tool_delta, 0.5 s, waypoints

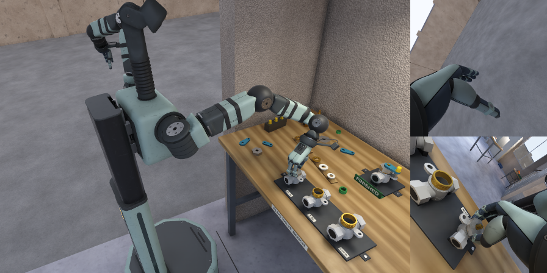R 308 736 759, 1 100 -1, -83 0 -55, 27, tips 1 17 103, 22 54 104, 6 60 105, -8 36 47. L -546 490 1411, -1 100 2, 23 3 -97, 81, tips 13 10 103, 18 -89 104, 3 -89 105, -11 -90 102. Base. Camera 810, -4 58 81, 100 7 0

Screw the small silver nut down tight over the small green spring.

R496500497500499526484t520542481i496485494m498477489r500500500 L499500500500500500500 B500500500
